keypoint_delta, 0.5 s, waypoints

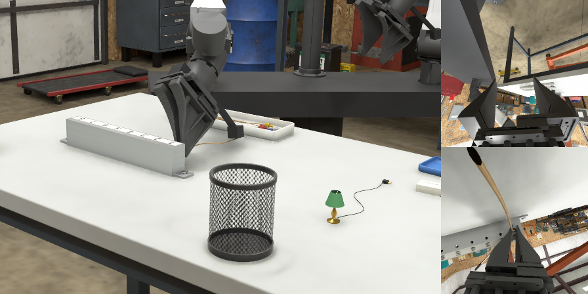R -48 361 1143, -35 53 -77, 74 -35 -57, 8. L 358 279 1645, -61 78 -11, 33 13 -93, 75. Camera 389, 1 30 96, 100 -3 0

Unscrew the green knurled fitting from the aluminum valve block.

R505499497493499503487506508
